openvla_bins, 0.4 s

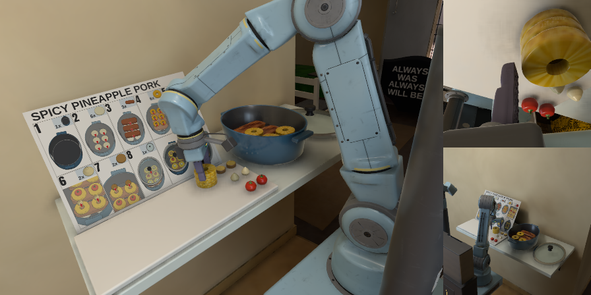R -48 68 693, 21 87 44, 12 -47 88, 65. Camera 432, -11 -88 -46

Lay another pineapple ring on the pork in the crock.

128 129 128 128 128 128 179
